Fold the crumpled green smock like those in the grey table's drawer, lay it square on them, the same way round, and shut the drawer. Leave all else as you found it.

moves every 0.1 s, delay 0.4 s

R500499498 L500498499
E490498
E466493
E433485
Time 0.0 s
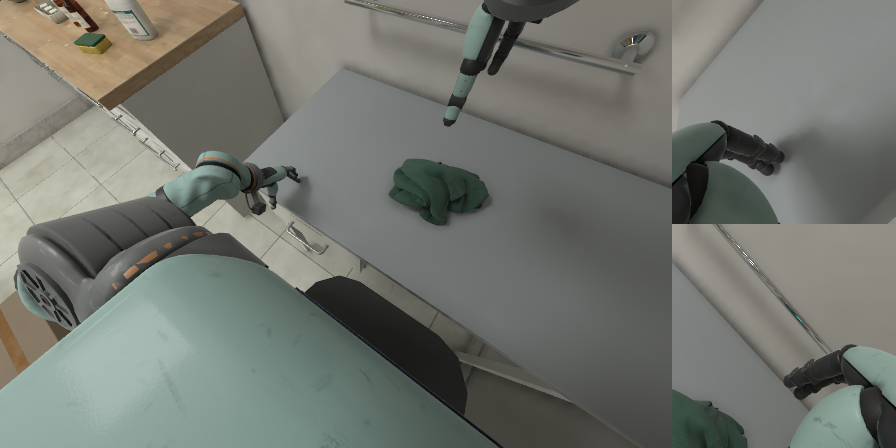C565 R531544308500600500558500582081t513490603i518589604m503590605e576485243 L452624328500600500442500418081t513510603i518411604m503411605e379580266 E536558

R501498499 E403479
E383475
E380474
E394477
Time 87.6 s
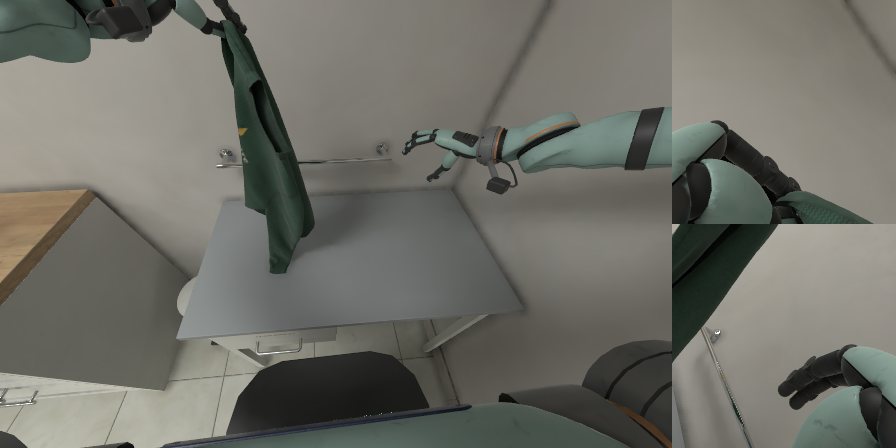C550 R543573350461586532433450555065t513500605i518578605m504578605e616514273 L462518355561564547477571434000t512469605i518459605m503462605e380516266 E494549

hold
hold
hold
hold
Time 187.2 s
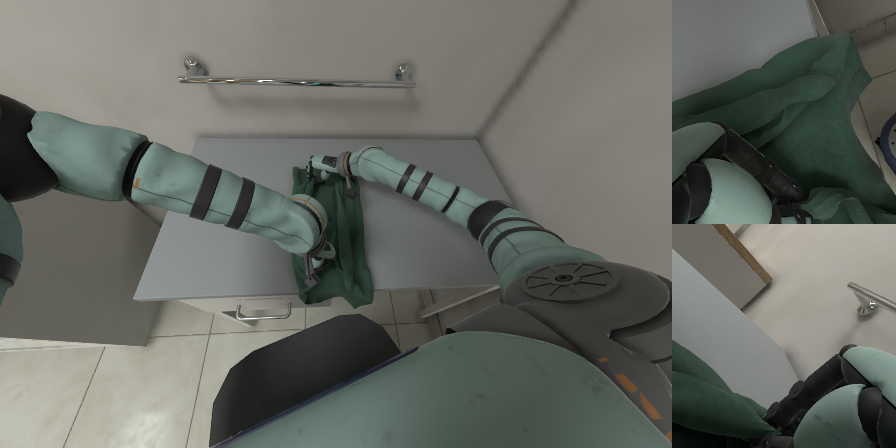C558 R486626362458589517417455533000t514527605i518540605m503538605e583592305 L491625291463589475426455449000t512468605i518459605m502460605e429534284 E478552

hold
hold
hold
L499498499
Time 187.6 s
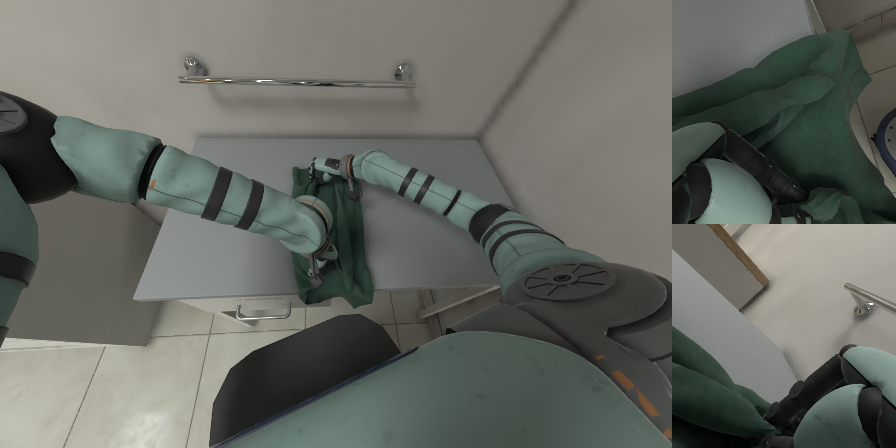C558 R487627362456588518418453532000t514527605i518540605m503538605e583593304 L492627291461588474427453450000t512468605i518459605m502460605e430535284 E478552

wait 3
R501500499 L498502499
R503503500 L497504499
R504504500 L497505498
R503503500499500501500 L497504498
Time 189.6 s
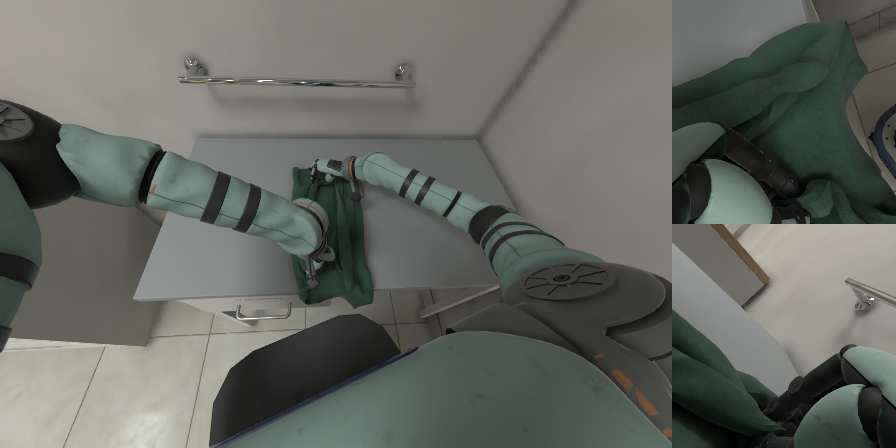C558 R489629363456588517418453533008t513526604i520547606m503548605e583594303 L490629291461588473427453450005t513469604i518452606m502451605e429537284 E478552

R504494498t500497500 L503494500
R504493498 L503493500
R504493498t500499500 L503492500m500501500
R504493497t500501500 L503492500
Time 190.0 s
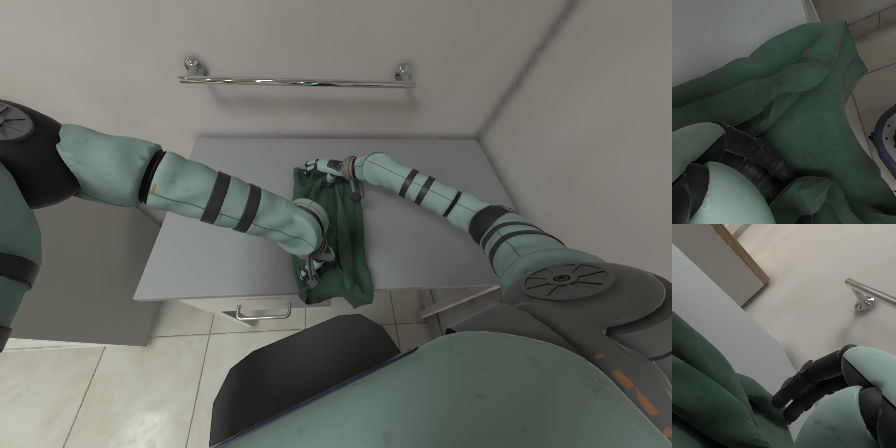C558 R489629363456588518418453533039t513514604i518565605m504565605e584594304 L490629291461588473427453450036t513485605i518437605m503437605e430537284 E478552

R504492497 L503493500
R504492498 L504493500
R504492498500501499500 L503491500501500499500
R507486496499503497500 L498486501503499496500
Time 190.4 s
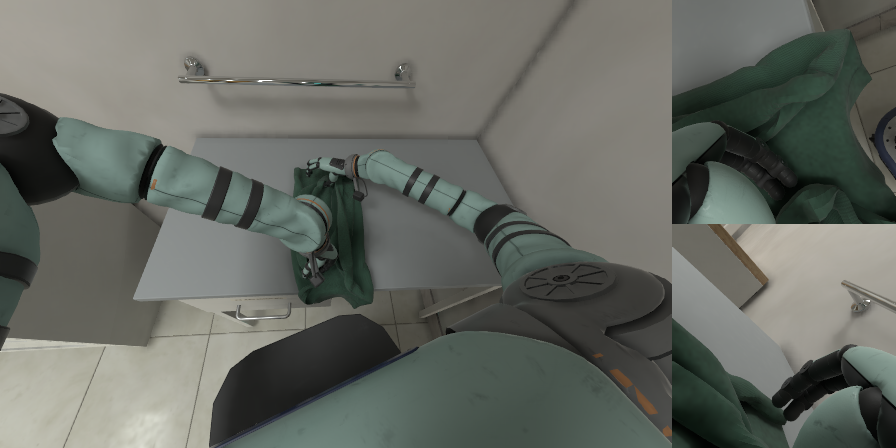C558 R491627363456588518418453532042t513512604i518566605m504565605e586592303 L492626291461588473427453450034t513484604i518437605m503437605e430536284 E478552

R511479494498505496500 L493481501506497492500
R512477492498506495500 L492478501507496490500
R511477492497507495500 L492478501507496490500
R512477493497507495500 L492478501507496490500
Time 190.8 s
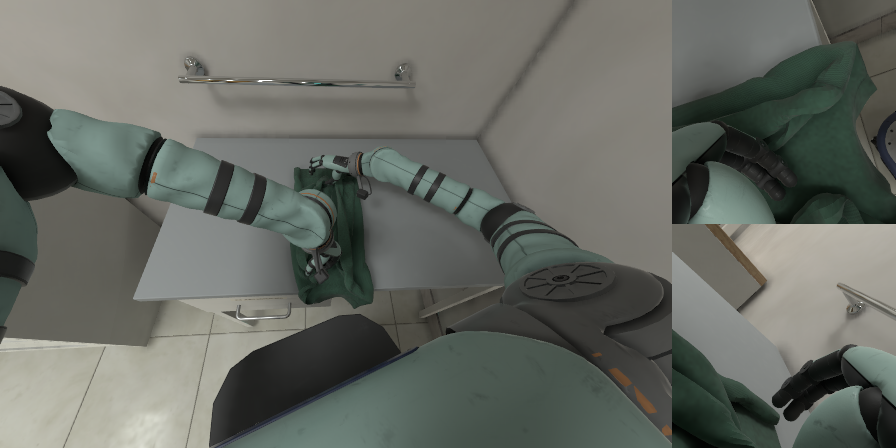C558 R493624362457589518418454533041t513513604i518566605m504565605e588590303 L493624292462588473427453450034t513484604i518437605m503438605e431534284 E478552

R514478494498507495500 L490479502507496491500
R520482493497508495500 L481484504507494493500
R526487491497509496500 L473488506507492494500
R528489490497509497500 L469489507506491495500
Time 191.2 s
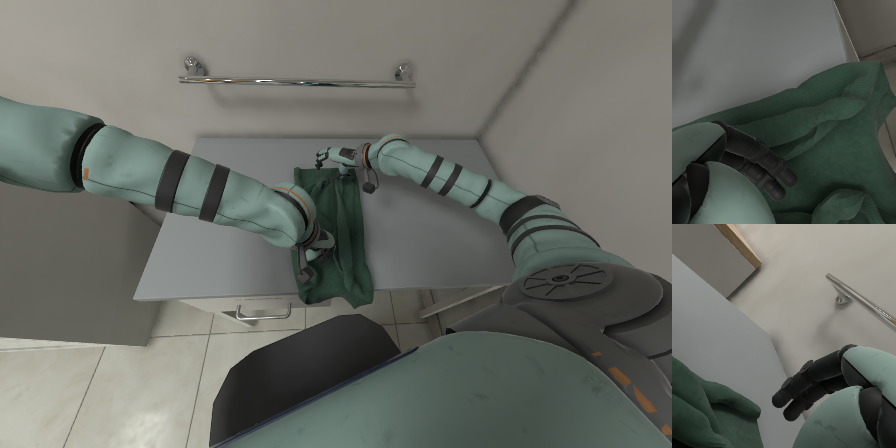C558 R499615360465592518418461542041t513513604i518566605m504565605e594584303 L491615293475595481425469442034t513484604i518437605m503438605e420529281 E478552

R529489491498509497500 L468490506506491495500
R529489491498509497500 L468490506507491495500
R529489491497509497500 L468490507507491496500
R529489491497509497500 L469490507506491496500
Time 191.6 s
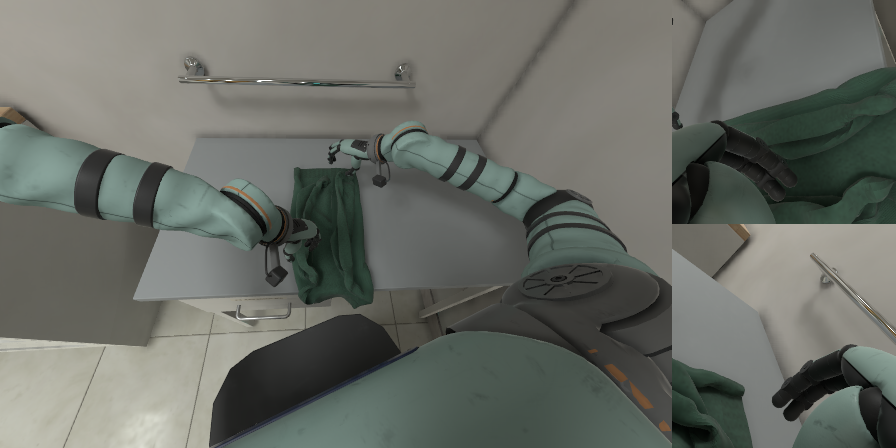C558 R508608357474595518422468554041t513513604i518566605m504565605e602578301 L484608296489599490427485433034t513484604i518437605m503438605e406528274 E478552

R529489491497509497500 L469490507506491495500
R530490491497509497500 L468490507506490495500
R530490491498510497500 L468490507506490495500
R529489491498510497500e512472484 L469490507507491495500
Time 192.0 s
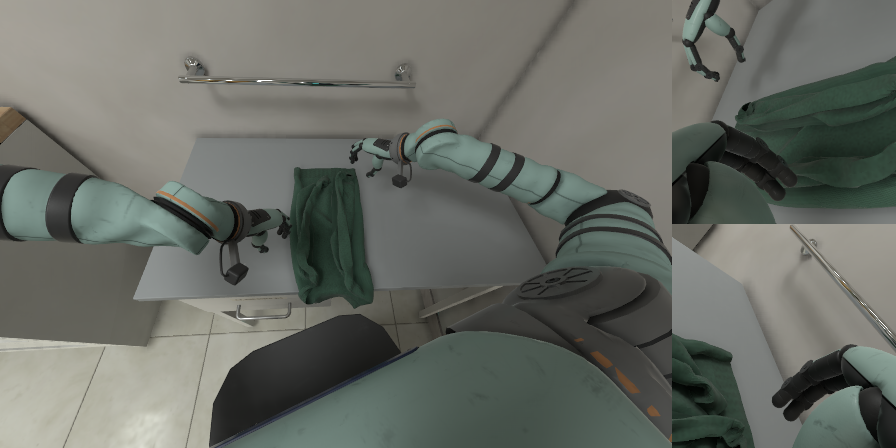C558 R522604354481596518429474566041t513513604i518566605m504565605e611569295 L470604300497600499437498422034t513484604i518437605m503438605e391529263 E478552

R527489492497508497500e510471485 L471491506507492496500
R517493494498505498500e505482491 L482494503504495498500
Re501495498 L495497500501498499500
L500499500
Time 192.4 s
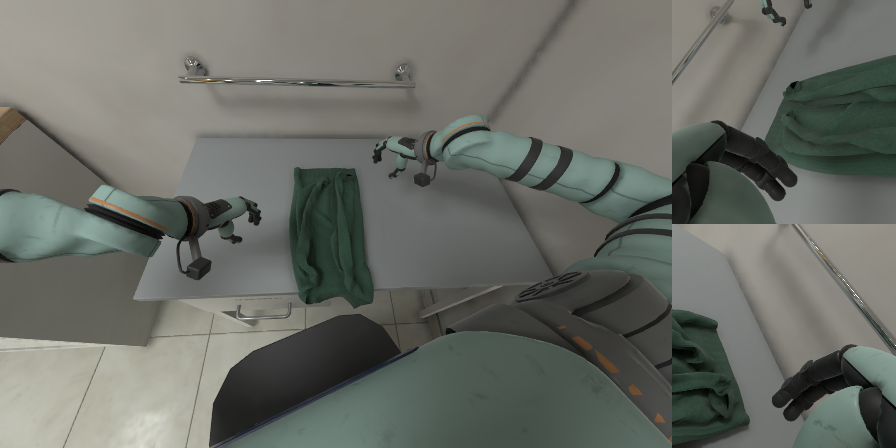C558 R535600350487598516439479576041t513513604i518566605m504565605e619557287 L456600304505600508450510414034t513484604i518437605m503438605e380531250 E478552

hold
hold
hold
L500498498
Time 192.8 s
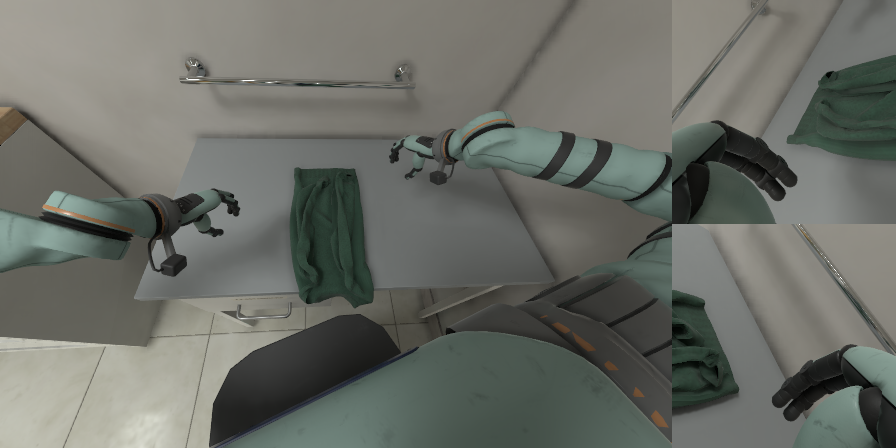C558 R543597348491598515445483581041t513513604i518566605m504565605e622549283 L448598306508599515457517411034t513484604i518437605m503438605e375533243 E478552

R500498498 L500498498
hold
hold
B500500499
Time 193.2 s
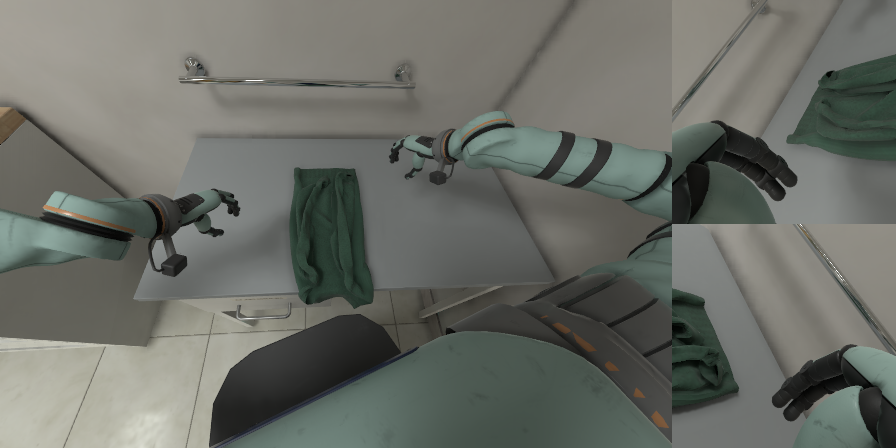C558 R543598348491599515445483581041t513513604i518566605m504565605e622549283 L448598306508599515457517411034t513484604i518437605m503438605e375533243 E478552

B500501490
B500502474
B501504457
R500498498 B501505445
L500499499 B501505440
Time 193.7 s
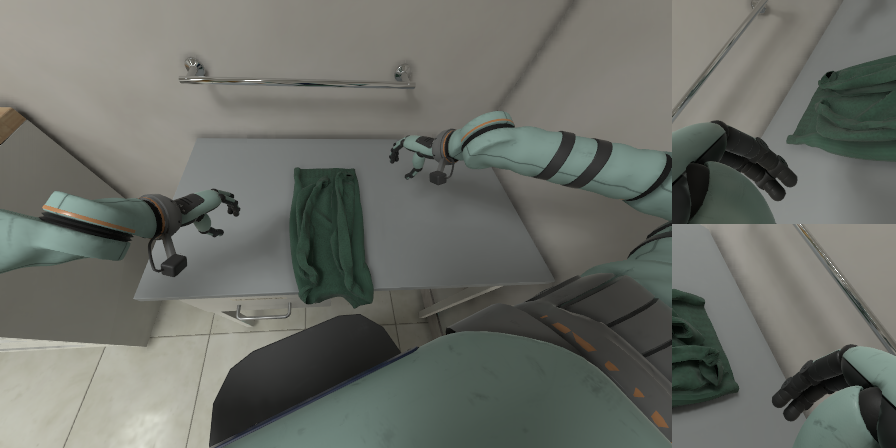C558 R543598348491599515445483581041t513513604i518566605m504565605e622549283 L448598306508599515457517411034t513484604i518437605m503438605e375533243 E478552

B501505440
B501505446
B501503458
B501502475
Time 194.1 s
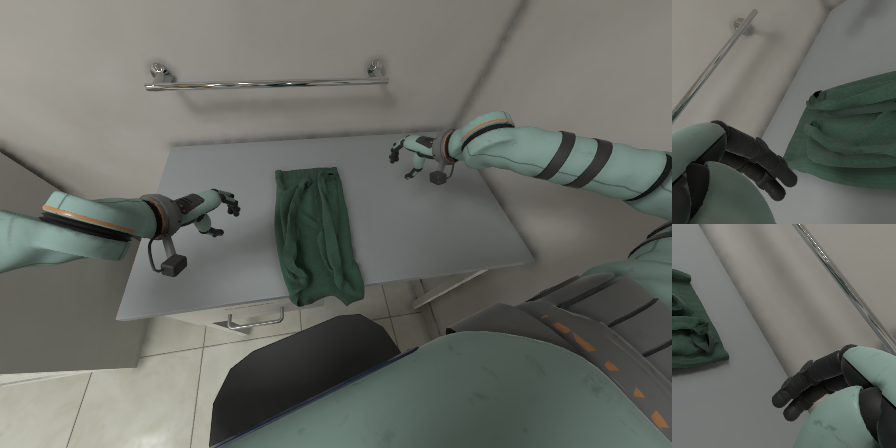C558 R543598348491599515445483581041t513513604i518566605m504565605e622548283 L448598306508599515457517411034t513484604i518437605m503438605e375533243 E478552

hold
hold
hold
hold
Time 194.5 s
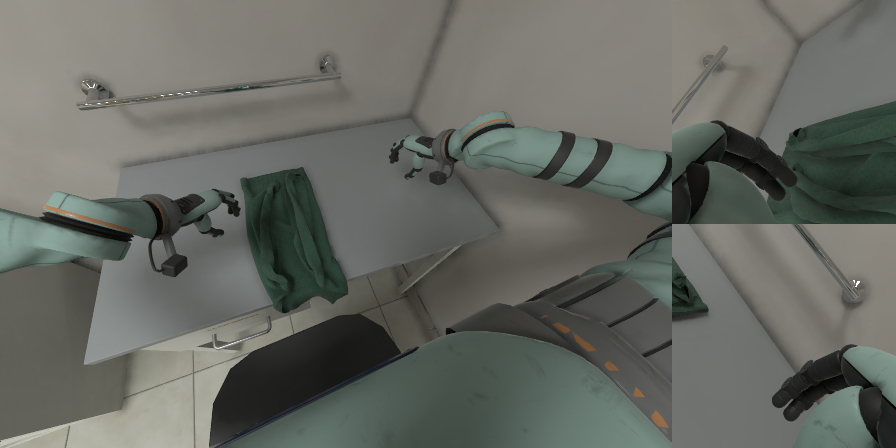C558 R543597348491598515445483581041t513513604i518566605m504565605e622549283 L448598306508599515457517411034t513484604i518437605m503438605e375533243 E478552

hold
E505500
E525500
E551500
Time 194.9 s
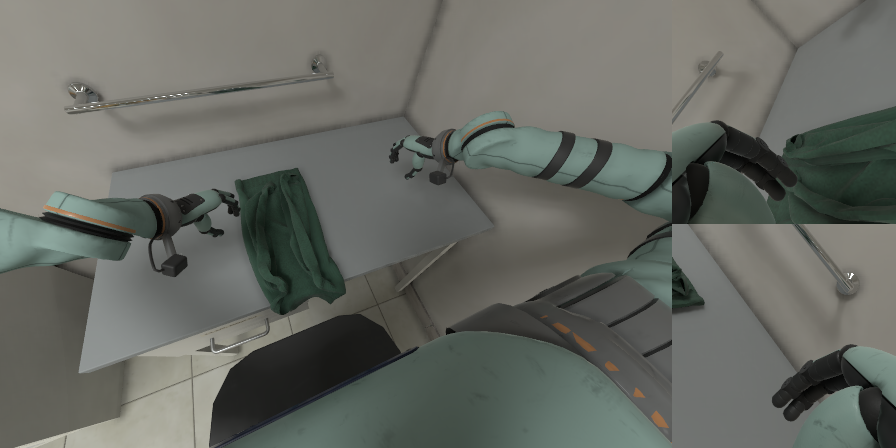C558 R543597348491599515445483581041t513513604i518566605m504565605e622549283 L448598306508599515457517411034t513484604i518437605m503438605e375533243 E478552

E570500
E567500
E544500
hold
hold
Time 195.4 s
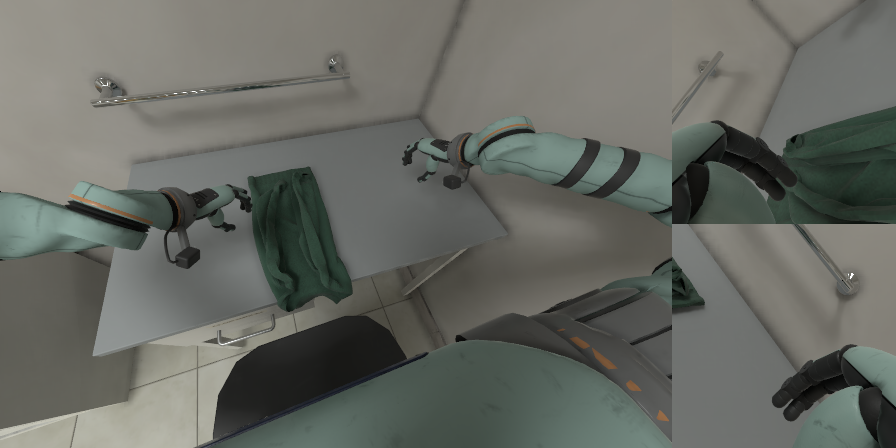C559 R553597344492599515452483586041t513513604i518566605m504565605e626548272 L456598310509599514449517415034t513484604i518437605m503438605e377533254 E483552

hold
hold
hold
hold
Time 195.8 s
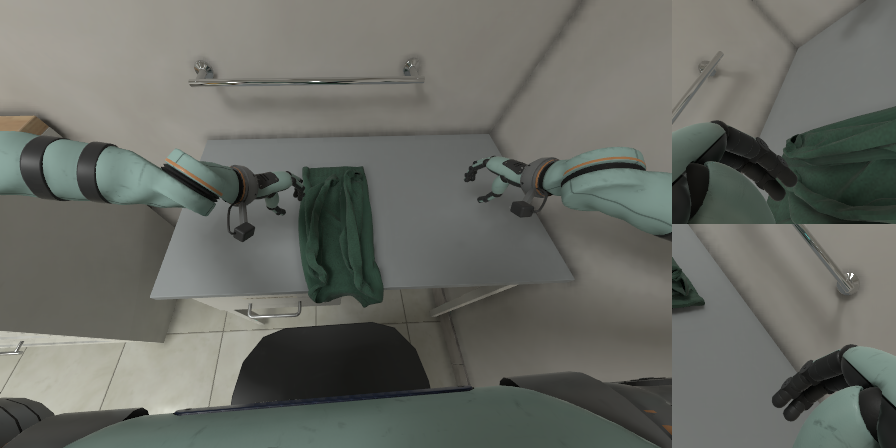C559 R578597328496599517473483595041t513513604i518566605m504565605e633548242 L475598318512599512432517429034t513484604i518437605m503438605e386532280 E497552

R485503510499499500500t500497500i500503500m500503500e497519519 L500503512499497501500t500503500i500497500m500497500
R471508522498499499500e490538540 L501508525498493501500
R465509527497498499500i500502500e484542546 L502510531498492501500m500497500
R464508526497497499500t500499500 L502509531498492501500
R464507525498497499500 L502508529498492501500
R464507524499498499500 L501507528498493502500
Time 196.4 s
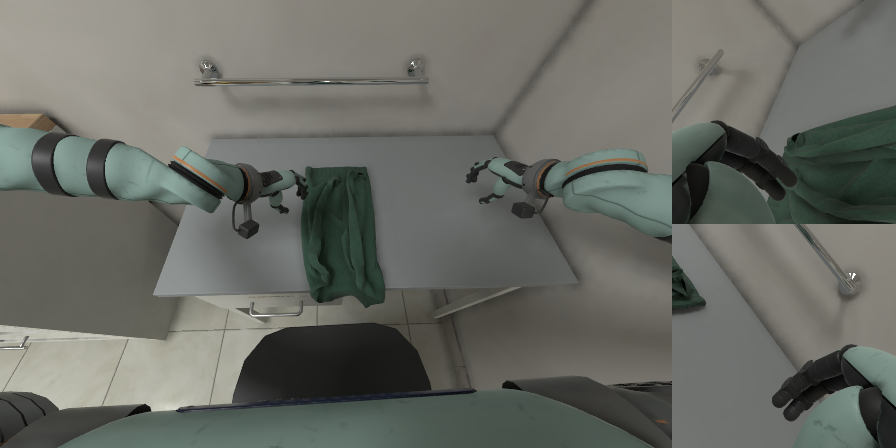C559 R576598330496599516473483595041t513512604i518566605m504566605e632552245 L476598321511599511432516428034t513484604i518437605m503437605e387533283 E497552

R464508524498498499500 L501508528499493502500
R465508524498498500500 L501508529499492501500
R465508525498498500500 L501509529498492501500
R466509526498498499500 L502509529498492502500
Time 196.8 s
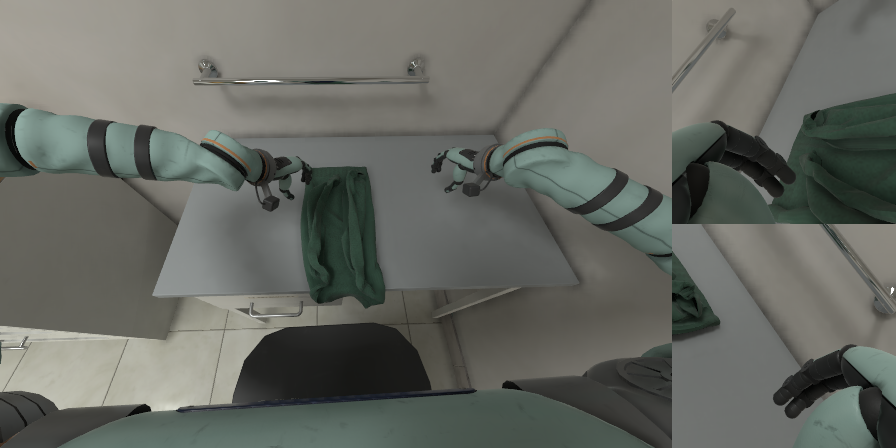C559 R561603341497599511470489595046t513510604i518569605m504568605e623568263 L477603334508599508441512420039t513487604i518435605m503434605e394535288 E497552

R466509525498498499500 L502508529499492502500e523504512
R466508525498499500500 L502508529499492501500
R466508525499499500500 L502508529498492501500
R466509525499498500500 L502509529498493502500
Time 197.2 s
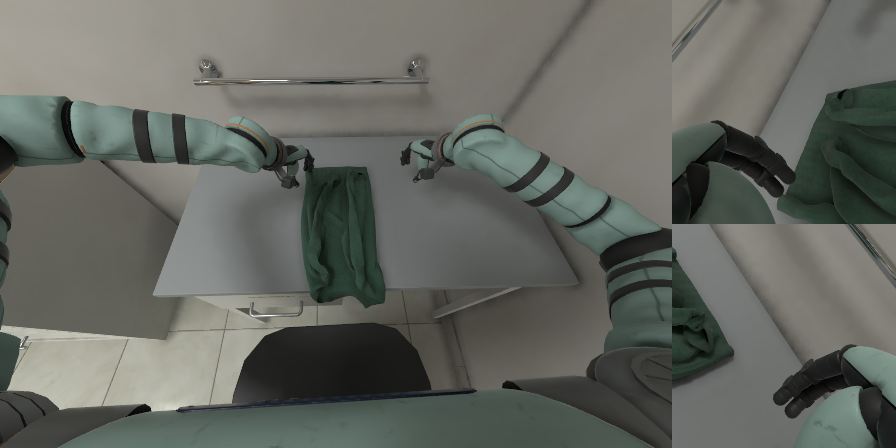C559 R545607353498600507466493594046t513510604i518569605m504568605e610576280 L477608347505600505451507413039t513487604i518434605m503434605e402537294 E497552

R466509525498498500500 L502509529499493502500
R469508524498499500500 L501508527499493501500
R482505514 L500504516
R495500503501500500500 L500500503501498500500
